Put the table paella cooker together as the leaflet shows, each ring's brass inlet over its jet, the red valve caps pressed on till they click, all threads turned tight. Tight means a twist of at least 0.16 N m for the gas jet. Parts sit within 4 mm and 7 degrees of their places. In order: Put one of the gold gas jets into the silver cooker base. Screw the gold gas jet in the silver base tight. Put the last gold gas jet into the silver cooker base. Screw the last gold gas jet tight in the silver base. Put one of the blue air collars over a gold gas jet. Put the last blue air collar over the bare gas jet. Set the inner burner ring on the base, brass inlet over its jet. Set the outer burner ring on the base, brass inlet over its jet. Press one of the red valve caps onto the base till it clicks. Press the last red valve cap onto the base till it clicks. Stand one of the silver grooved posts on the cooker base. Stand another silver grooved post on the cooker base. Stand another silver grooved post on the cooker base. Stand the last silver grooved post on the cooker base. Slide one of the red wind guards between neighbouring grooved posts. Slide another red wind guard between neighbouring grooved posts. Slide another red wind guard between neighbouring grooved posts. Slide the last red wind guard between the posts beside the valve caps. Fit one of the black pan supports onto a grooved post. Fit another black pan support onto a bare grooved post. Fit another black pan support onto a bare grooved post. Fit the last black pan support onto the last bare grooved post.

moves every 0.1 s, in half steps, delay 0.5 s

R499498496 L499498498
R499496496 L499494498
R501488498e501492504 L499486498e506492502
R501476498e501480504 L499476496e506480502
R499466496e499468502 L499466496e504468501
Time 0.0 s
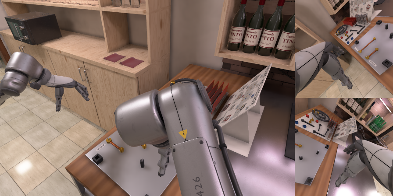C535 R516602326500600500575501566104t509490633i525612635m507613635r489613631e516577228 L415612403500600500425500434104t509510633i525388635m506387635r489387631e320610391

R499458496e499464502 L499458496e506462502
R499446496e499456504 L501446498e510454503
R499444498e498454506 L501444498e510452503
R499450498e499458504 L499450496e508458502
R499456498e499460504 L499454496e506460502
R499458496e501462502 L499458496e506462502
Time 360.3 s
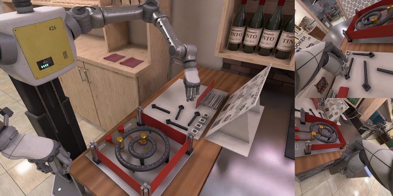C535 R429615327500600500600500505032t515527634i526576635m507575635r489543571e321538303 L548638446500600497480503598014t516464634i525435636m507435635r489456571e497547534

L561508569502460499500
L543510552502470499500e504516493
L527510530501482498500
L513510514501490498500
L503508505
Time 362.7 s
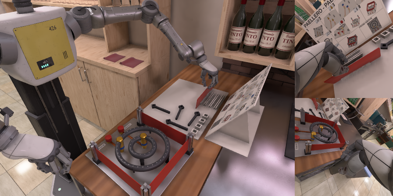C535 R429615327500600500600500505032t515527634i526576635m507575635r489543571e321538303 L580645483500600500419500558014t516464634i525435636m507435635r489456571e495550539

L498508501
hold
hold
hold
Lt501497500i500504500m500503500
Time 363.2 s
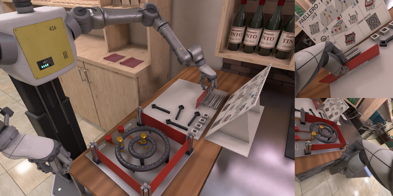C535 R429615327500600500600500505032t515527634i526576635m507575635r489543571e321538303 L580651483500600500419500558014t516464634i525435636m507435635r489456571e495554538

Lt501495500i500506500m500505500
Li500506500m500505500
Lt501496500i500506500m500505500
Lt501496500i500506500m500505500
Lt500498500m500505500
Lt500496498i499503498m499501499
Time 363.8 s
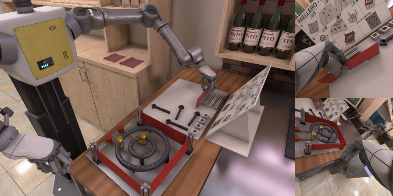C535 R429615327500600500600500505032t515527634i526576635m507575635r489543571e321538303 L580652483500600500419500558012t516464634i525435636m507435635r489456571e496555537

Lt501490496i498504497m499502497r500500497
Lt501486495i498505497m499503497
Lt501488496r500500497
Lt501489496i499507497r500500497
L496484501t500490496r500500497
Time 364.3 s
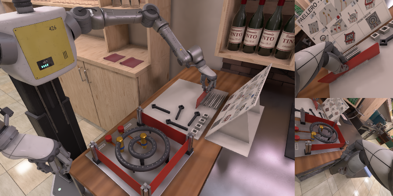C535 R429615327500600500600500505032t515527634i526576635m507575635r489543571e321538303 L580652483500600500419500558000t517459635i526443637m507443636r489456571e496555538

L496462501t500490496r500500497
L486446492500508500500t500489496r500499497
L461442476500526500500t500489497m500504498r500499497
L437450459500544500500t500489497i498506498r500499497
L420460446500558500500t500489496
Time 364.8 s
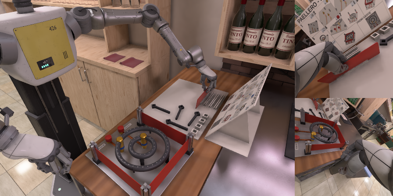C535 R429615327500600500600500505032t515527634i526576635m507575635r489543571e321538303 L580652483500600500419500558000t517457634i525443635m506442634r489456567e496555537

L412470437500566500500t500489496r500499498
L407472434498570501500t500490496i498507497
L406472436498570501500t500490496r500498499e499510502
L406472436497570503500t500490496e504512493
L406472436499570504500t500489497i499507498e509512484
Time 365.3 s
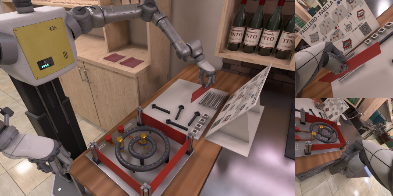C535 R429615327500600500600500505032t515527634i526576635m507575635r489543571e321538303 L574641479501600500429501570000t517457634i526443635m507442634r489455562e494546541

L406472436499570504500t499489497
L408474436499570502500t499489496
L408476436498570501500t499489496
L408474436497570503500t499489496e522512450
L408472436499570504500t499489496
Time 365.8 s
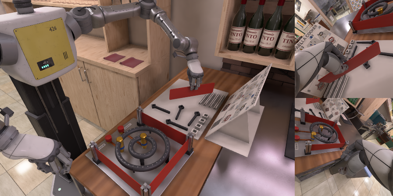C535 R429615327500600500600500505032t515527634i526576635m507575635r489543571e321538303 L552635463502600499480502598000t517458634i525443635m507442634r489453560e493545543

L408472436499570504500t499489496
L408474436499570504500t499489496
L410474437499570502500t499489496e527510420
L408474434499570502500t499489496e526506410
L408474436501568502500t499489496e522508400
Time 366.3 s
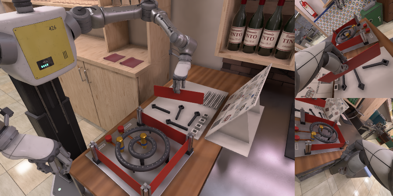C535 R429615327500600500600500505032t515527634i526576635m507575635r489543571e321538303 L529629447500600497540502592000t517458634i526443636m507442634r489453560e496547537

L408474436501568504500t499489496e519510397
L408474436499570502500t499489496e513508387
L410476437499570502500t499489496e508506384
L410480437501568502500t498489496m500504499e501504373
L409492439501568502500t498489496e492512373
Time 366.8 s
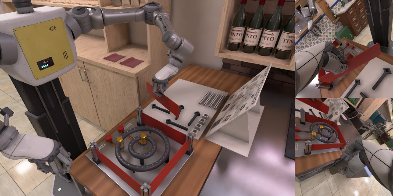C535 R429615327500600500600500505032t515527634i526576635m507575635r489543571e321538303 L507622431497600498585503552000t517458634i526443636m507442634r489453560e502549520

L411498441501568502500t498489496e484514373
L412504444499564502500t498489496e475516374
L423508449499556502500t498489496e470514385
L439506460500546500500t498489496
L457510475500532500500t498489496
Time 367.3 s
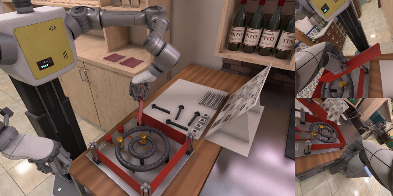C535 R429615327500600500600500505032t515527634i526576635m507575635r489543571e321538303 L484617414495600500600505494000t517458634i526443636m507442635r489453560e505550493

L474512488500518500500t498489496
L488512497500508500500t498489496
L496508501t498489496
Lt498489496
L499500502498500499500t498489496
